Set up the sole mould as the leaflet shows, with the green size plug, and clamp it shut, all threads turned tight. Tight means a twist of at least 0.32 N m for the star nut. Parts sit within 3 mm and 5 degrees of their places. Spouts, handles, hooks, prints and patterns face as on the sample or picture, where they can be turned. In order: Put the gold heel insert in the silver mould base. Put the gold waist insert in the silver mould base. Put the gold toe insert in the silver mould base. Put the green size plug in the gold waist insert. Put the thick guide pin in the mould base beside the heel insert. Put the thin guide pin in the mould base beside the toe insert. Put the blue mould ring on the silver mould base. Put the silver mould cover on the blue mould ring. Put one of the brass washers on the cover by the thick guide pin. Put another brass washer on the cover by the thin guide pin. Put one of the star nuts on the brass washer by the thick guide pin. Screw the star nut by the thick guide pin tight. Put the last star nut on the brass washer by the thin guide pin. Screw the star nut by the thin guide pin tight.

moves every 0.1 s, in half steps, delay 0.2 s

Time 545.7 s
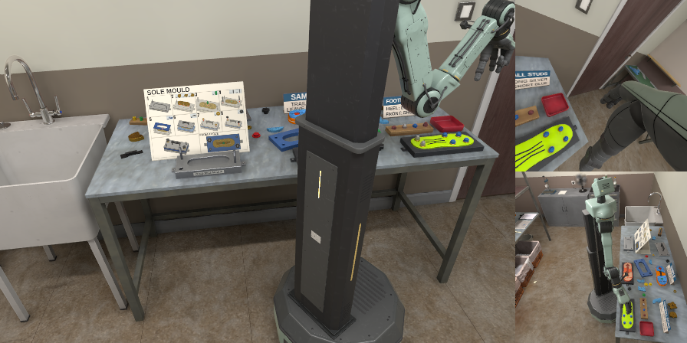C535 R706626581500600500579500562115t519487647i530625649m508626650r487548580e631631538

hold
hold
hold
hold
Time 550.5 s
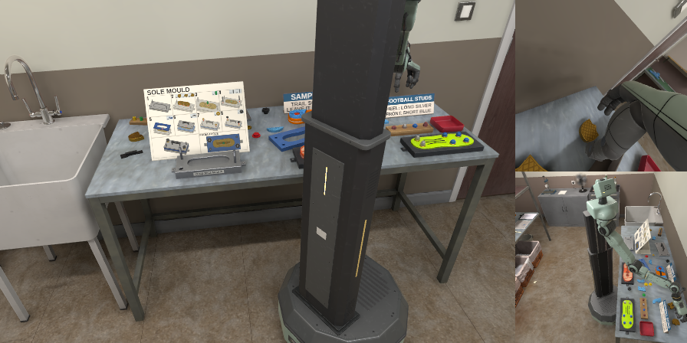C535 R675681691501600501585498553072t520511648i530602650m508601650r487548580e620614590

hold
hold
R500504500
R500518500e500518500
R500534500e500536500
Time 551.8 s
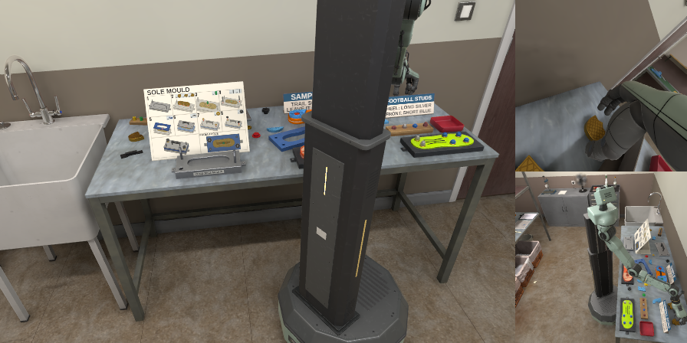C535 R675692691501600501585498553072t520511648i530602650m508601650r487548580e621625591

hold
R510508498499500501500
R518516498497500503500
R516522498
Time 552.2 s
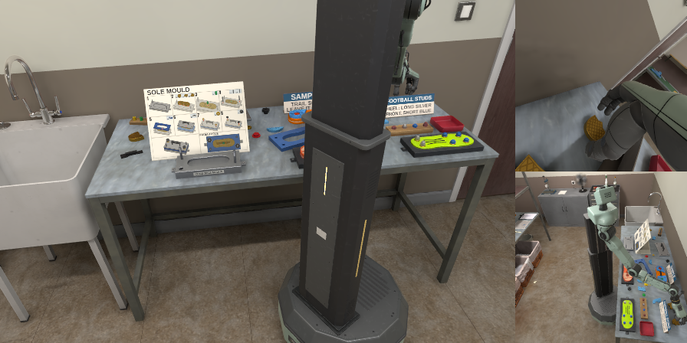C535 R675692691501600501585499553072t520511648i530602650m508601650r487548580e621625591

R507524498
R501516499
R500504500
hold
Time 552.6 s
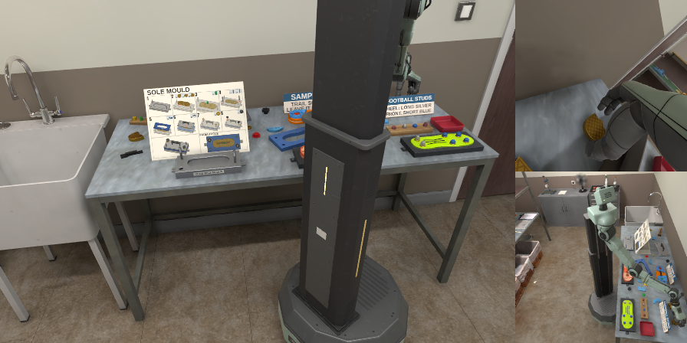C535 R678697691500600500585500553072t520511648i530602650m508601650r487548580e623623592

hold
R506502500500498500500
R510504501
R513510504
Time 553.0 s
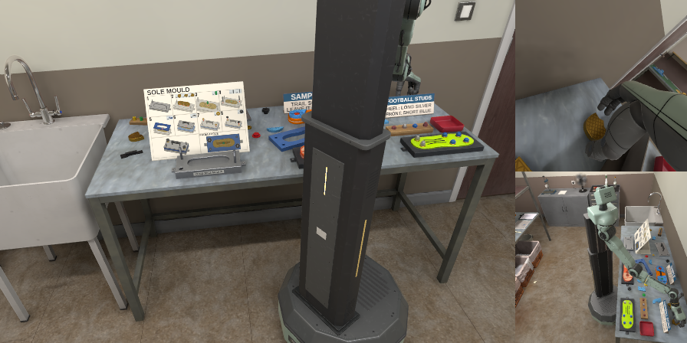C535 R678697691500600500585500553072t520511648i530602650m508601650r487548580e623623593

R513518504
R508524500
R503524500
R500520500
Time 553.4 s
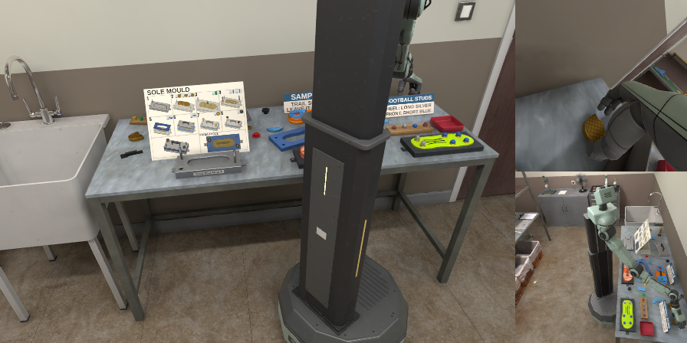C535 R680700691500600500584500554072t520511648i530602650m508601650r487548580e625619595

R500512500
hold
hold
R499500499
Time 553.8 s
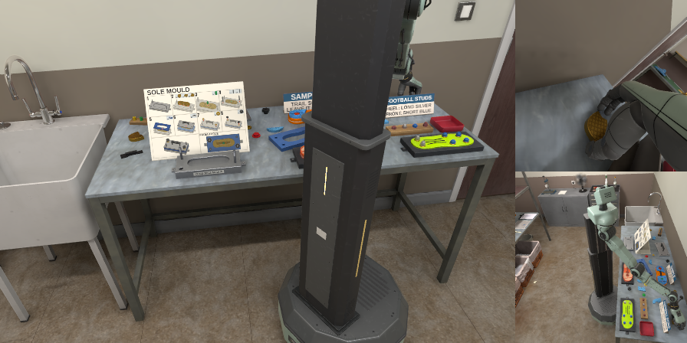C535 R681704691500600500584500554072t520511648i530602650m508601650r487548580e626618596

hold
hold
Rt500503500i500499500m500498500
Rt500506500i500495500m500495500
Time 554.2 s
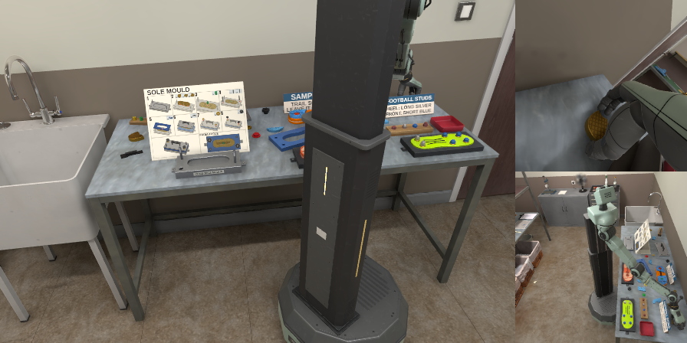C535 R680704691500600500584500554071t520511648i530602650m508601650r487548580e626618596

hold
Rt500505500i500495500m500495500
Rt500504500i500495500m500495500
Rt500504500i500495500m500495500
Rt499499500i500495500m500495500
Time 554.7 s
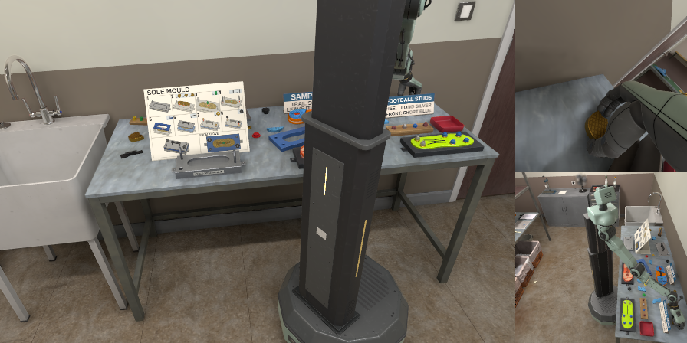C535 R680704691500600500584500554059t520517648i530596650m508595650r487548580e626618596

Ri501500500m500495500
Ri500501500m500495500
R500500500m500495500
Rm500495500
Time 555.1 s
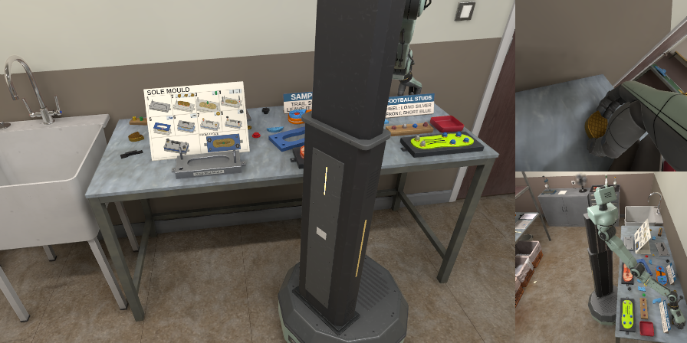C535 R681704691500600500584500554056t519516648i531593650m508589650r487548580e626618596

Rt501507500i500496500m500498500r500500499
Rt501519498i499490499m500494498r500500497
Rt502530495i499486498m500489496r500500496
Rt502531493i499486497m500486495r500500496
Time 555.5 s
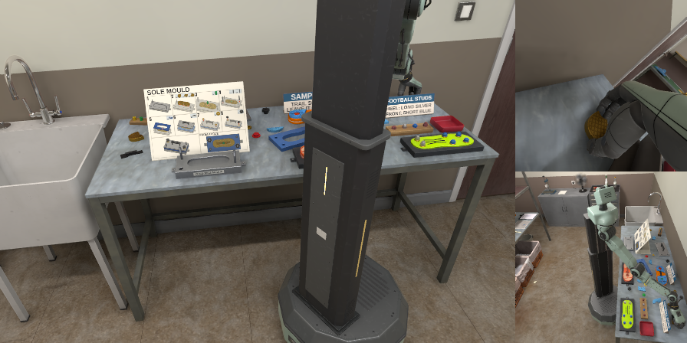C535 R681704691500600500584500554053t519517649i531592650m508586650r487549580e626618596

Rt503532493i499483497m499483495r500500496
Rr500500497
Rr500500497
Rr500501497
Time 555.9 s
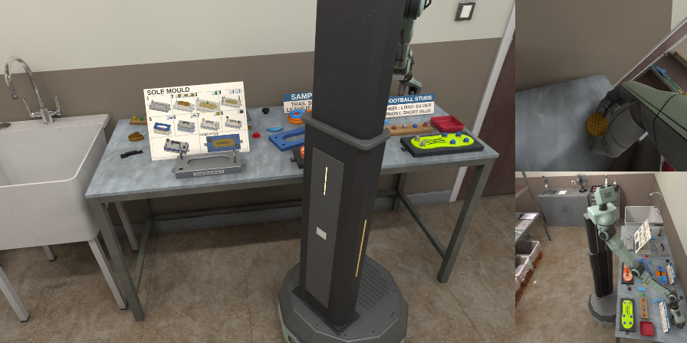C535 R681704691500600500584500554049t519520649i531591650m508586650r487549574e626618596

R500498500
R500486500500502500500r500501497
R500468500500506500500
R500442500500510500500r500501497
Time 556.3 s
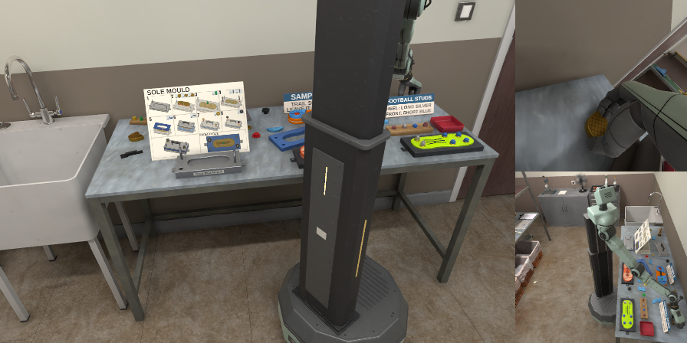C535 R681704691500600499584500554049t519519649i530591650m508585650r487550571e626619596

R497420497500512500500
R486414489500514500500
R471420481500514500500
R455434469499514501500
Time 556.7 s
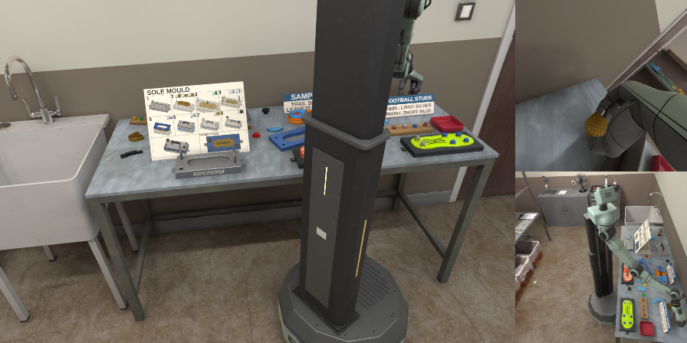C535 R680690691500600500588500547049t519519649i530591650m508585650r487551568e623623593

R438448458497512500500
R427462449497510500500
R418474444499508501500
R412480441499506501500
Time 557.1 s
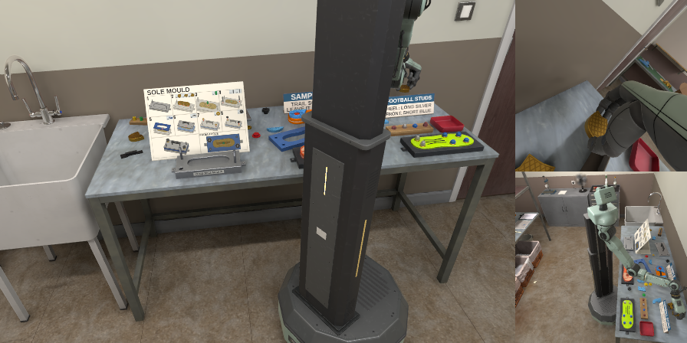C535 R669677683500600500592500538049t519519649i530591650m508585650r487551568e615631585

R409484439497506500500
R414486440496506502500
R422488445496506502500
R435490455497506500500
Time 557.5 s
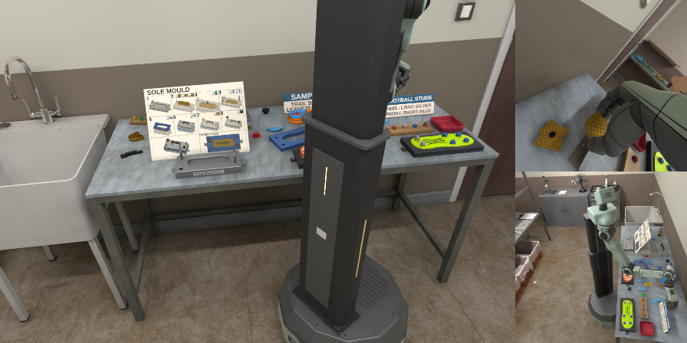C535 R650673670500600500594500533049t519519649i530590650m508585650r487551568e605640573

R454494470499504501500
R473498482
R488500492
hold
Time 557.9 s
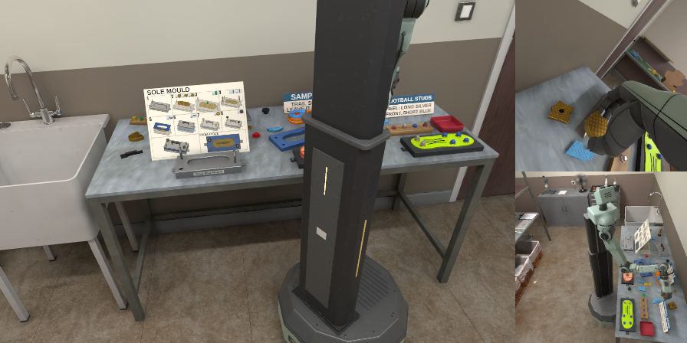C535 R637671662500600500595500530049t519519649i530590650m508585650r487551568e601643568

hold
R500498500499500501500
hold
B499500502
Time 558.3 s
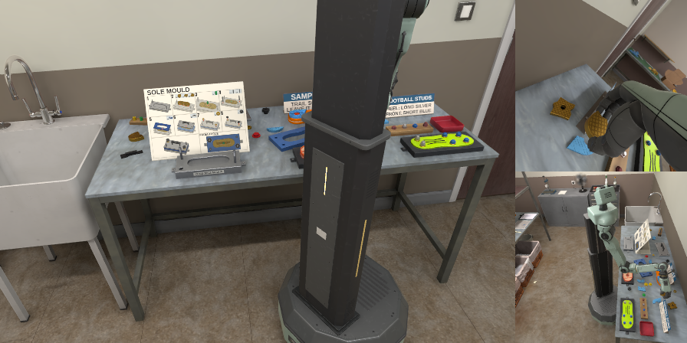C535 R636672661499600499595501530049t519519649i530590650m508585650r487551568e601643568

B494500508
B486500519
B478499531
B472499542
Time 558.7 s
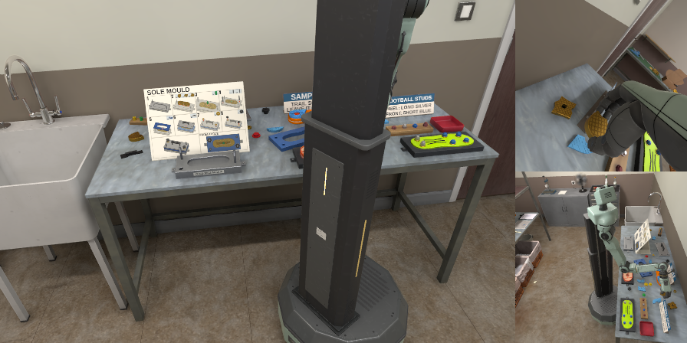C535 R633672661498600498595502532049t519519649i530591650m508585650r487551568e597643567

R493494498 B466498549
B462498555
B459498558
B458498560
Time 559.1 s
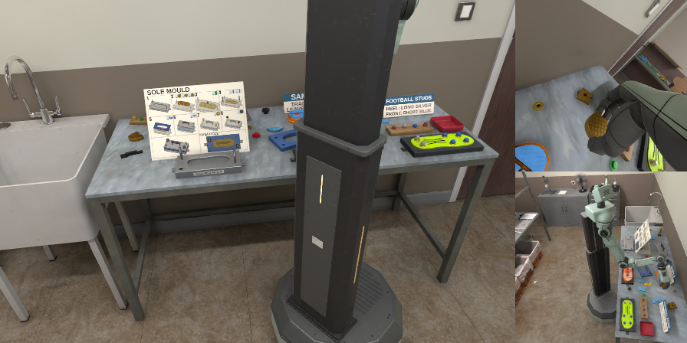C535 R602672658499600498590502544049t519519649i530590650m508585650r487551568e578643559

B458498561
B460498558
B463498553
B468498546
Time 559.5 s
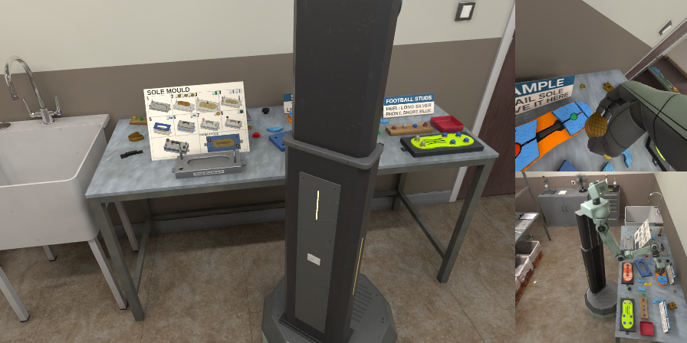C535 R562672647500600498580501560049t519519649i530590650m508585650r487551568e557643545

B475499536
B481499525
R505500502 B489499516
R505500502
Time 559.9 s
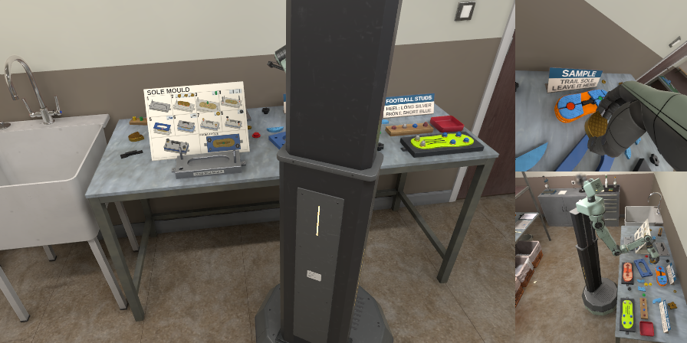C535 R535671634500600499571501570049t519519649i530590650m508585650r487551568e545643534

hold
hold
hold
hold
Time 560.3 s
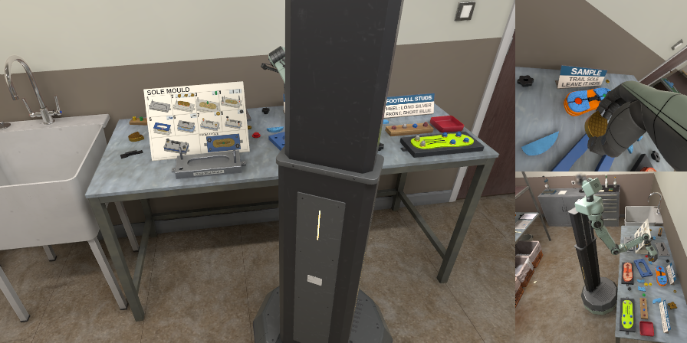C535 R532672633500600498570501571049t519519649i530590650m508585650r487551568e544643533

hold
hold
hold
R492500490500498500500 B500500500
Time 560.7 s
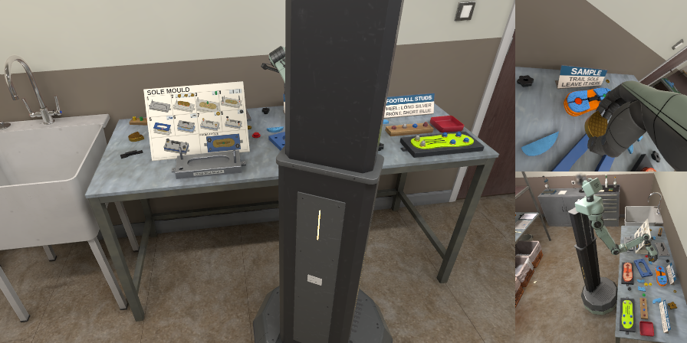C535 R532672632500600498570501571049t519519649i530590650m508585650r487551568e544643533

R480500477501494502500
R463506458499490503500
R447514444499486503500
R435520433499482504500
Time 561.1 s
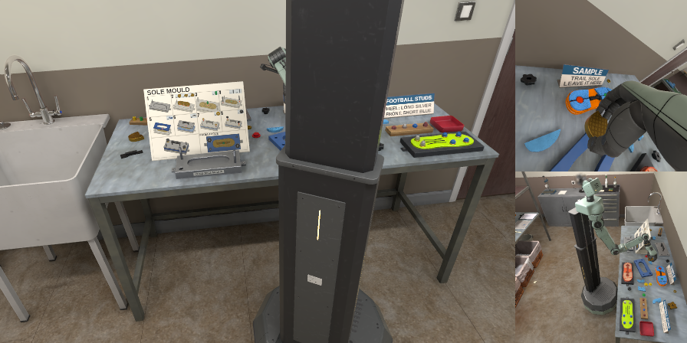C535 R529672629499600498568502573049t519519649i530590650m508585650r487551568e544644529

R430522424499480504500
R430522422499480504500
R428524423497480505500
R426524424497482505500
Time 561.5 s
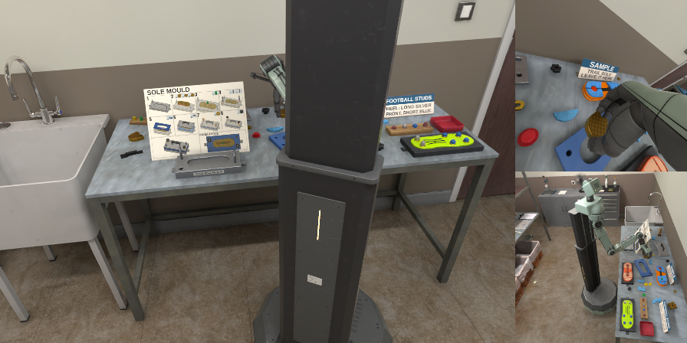C535 R514677614497600498557503582049t519519649i530590650m508585650r487551568e545648517

R426524426497484505500
R423520427497486503500
R420518430497488503500
R418518432
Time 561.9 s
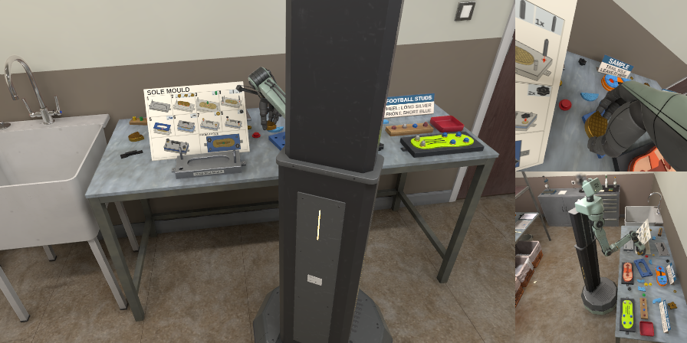C535 R498682597495600497546506589049t519519649i530590650m508585650r487551568e546650509

R414516434
R410514439499502503500
R407512443498508501500t502532492i499485497m500484494r500501500
R404508448500514500500
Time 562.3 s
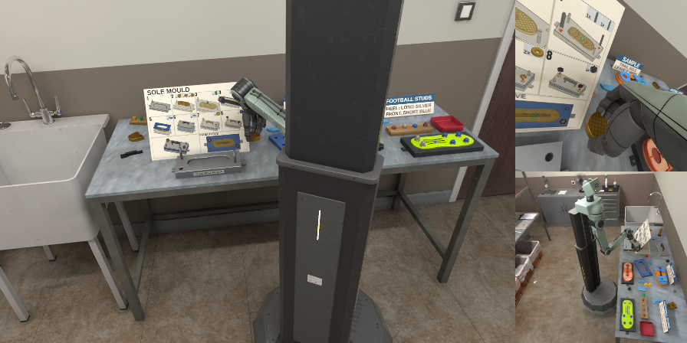C535 R479686582494600496542506590049t519519649i530590650m508585650r487551568e540649507

R402504453499518498500
R402500459501524497500
R404498465501528497500
R414498470499526496500
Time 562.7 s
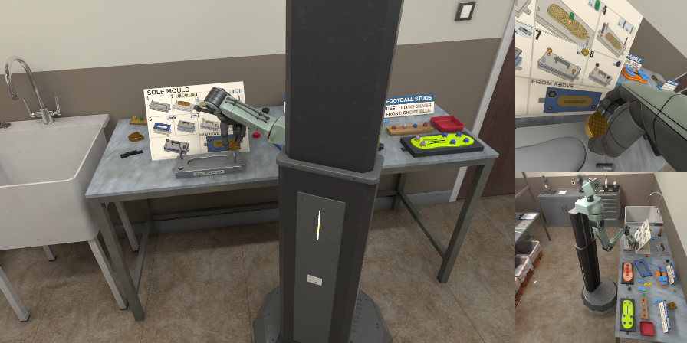C535 R458689571495600497553505585049t519520648i531590650m509585650r487552568e523644510

R424498475499524496500
R431498477499522498500
R441498480499520498500
R450500483499518498500
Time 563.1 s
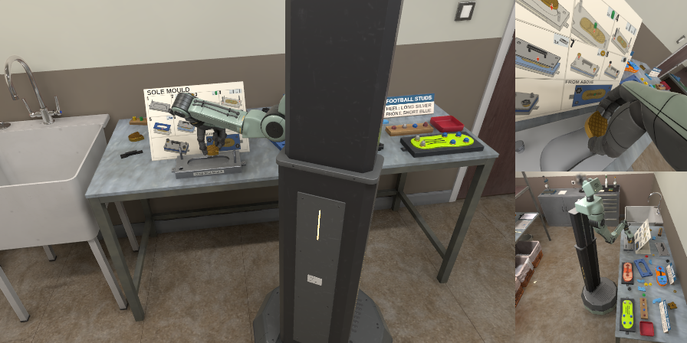C535 R439689565498600499569502573049t519520648i531590650m509585650r487552568e502632513

R454500484499514498500
R459502486499512498500
R470510491500510500500
R483514493500506500500
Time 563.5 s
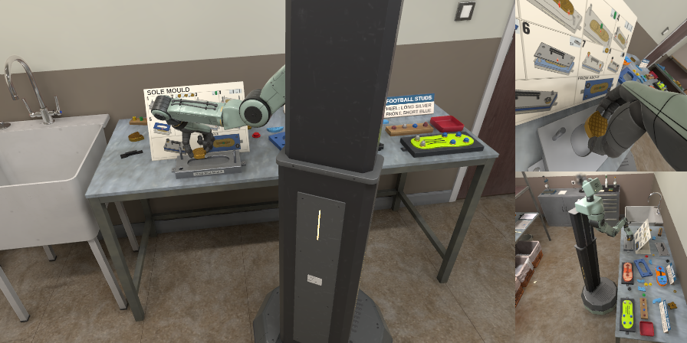C535 R428690561500600499578500563049t519520648i531590650m509585650r487552568e487619515

R492508496
hold
hold
R502504499500504500500t504532493m498483494
